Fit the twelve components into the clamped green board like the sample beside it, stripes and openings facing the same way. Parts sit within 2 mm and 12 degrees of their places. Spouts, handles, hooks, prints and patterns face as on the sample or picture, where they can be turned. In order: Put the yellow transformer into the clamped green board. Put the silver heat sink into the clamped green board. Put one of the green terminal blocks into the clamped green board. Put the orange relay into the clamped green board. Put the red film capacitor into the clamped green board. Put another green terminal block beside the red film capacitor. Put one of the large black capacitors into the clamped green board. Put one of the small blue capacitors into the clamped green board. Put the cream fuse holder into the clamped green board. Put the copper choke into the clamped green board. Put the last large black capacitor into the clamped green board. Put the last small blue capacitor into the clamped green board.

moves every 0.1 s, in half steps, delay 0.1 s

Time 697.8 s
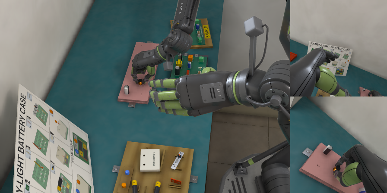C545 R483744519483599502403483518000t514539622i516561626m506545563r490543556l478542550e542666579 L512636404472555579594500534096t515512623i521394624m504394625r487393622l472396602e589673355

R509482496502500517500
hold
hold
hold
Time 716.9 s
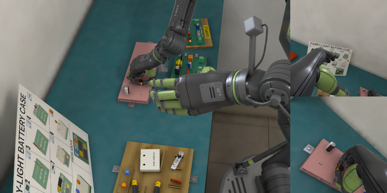C545 R482748520492600501402492519002t517534607i518558610m507545563r490543556l478542551e541667577 L512636404472555579594500534096t515512623i521394624m504394625r487393622l472396602e588673355

hold
R507482498500498506500
R509482496501498513500
R509482496502500515500
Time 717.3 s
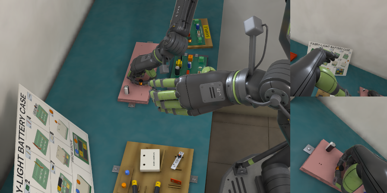C545 R482748520488599501402488519002t517535607i518558611m507545563r490543556l478542551e541667577 L512636404472555579594500534096t515512623i521394624m504394625r487393622l472396602e588673355

R511480497503500513500
hold
hold
R509482496500498502500
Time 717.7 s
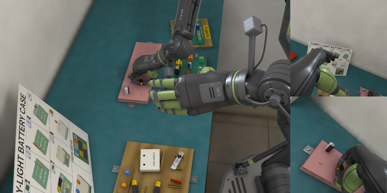C545 R482748520481598503404480519002t517535607i518558611m507545563r490543556l478542551e541669577 L511636404472555579594499534096t515512623i521394624m504394625r487393622l472396602e588673355

hold
hold
R509480496
R509478496e498486500
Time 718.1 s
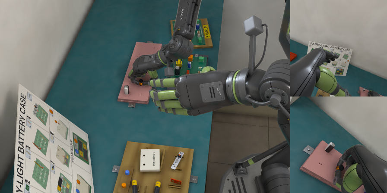C545 R482748520480598503404480518002t517535607i518558611m507545563r490543556l478542551e541669577 L512636405472555579594500534096t515512623i521394624m504394625r487393622l472396602e588673355

Re498486500
R509476496
hold
hold
R507476496
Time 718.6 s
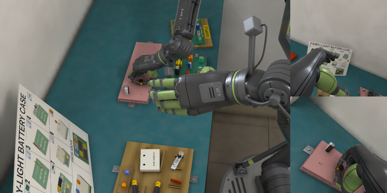C545 R482748520480598503404480518002t517535607i518558612m507545563r490543556l478542551e541669577 L511636405472555579594499534096t515512623i521394624m504394625r487393622l472396602e588673355

R507474496
Rt504524484i506473478
hold
R507474496
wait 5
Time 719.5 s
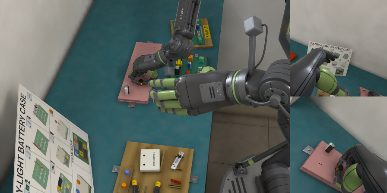C545 R482748520480598503404480518001t517535608i518558613m507545563r490543556l478542551e541668577 L512636405472555579594500534096t515512623i521394624m504394625r487393622l472396602e588673355

Rt504524482i507473475
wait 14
R507474498
hold
R507472496
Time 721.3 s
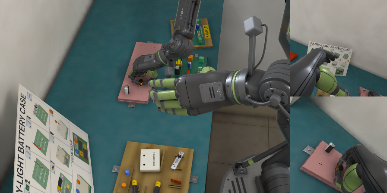C545 R482748520481598503404480518001t517535608i518558613m507545563r490543556l478542551e541668577 L512636404472555579594499534096t515512623i521394624m504394625r487393622l472396602e588673355

hold
hold
hold
hold
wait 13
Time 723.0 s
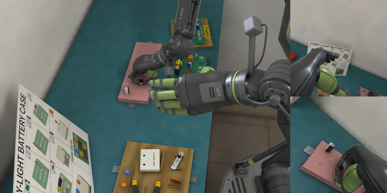C545 R482748520481598503404480518001t517536608i518558613m507545563r490543556l478542551e541668577 L512636405472555579594499534096t515512623i521394624m504394625r487393622l472396602e589673355

hold
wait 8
R505476497
R503480497
R503484497
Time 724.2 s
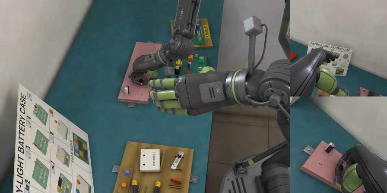C545 R482748520481598503404480518001t517535608i518558613m507545563r490543556l478542551e541668577 L512636405472555579594500534096t515512623i521394624m504394625r487393622l472396602e588673355

R500486498
R500488498
hold
hold
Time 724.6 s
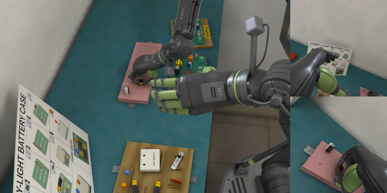C545 R482748520480598503404480518001t517535608i518558613m507545563r490543556l478542551e541669577 L512636404472555579594500534096t515512623i521394624m504394625r487393622l472396602e588673355

R502488499
R502490499
R502492499
R502494499
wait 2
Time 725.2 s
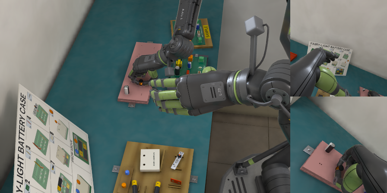C545 R482748520480598503404480518002t516535608i518558613m507545563r490543556l478542551e541669577 L512636404472555579594500534096t515512623i521394624m504394625r487393622l472396602e588673355

R504496499
hold
R504498499i507474477
R506500500
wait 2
R504498499t502513493i503485491
R504498501500500500500t500500501i500499500
Rt500498500i499502500
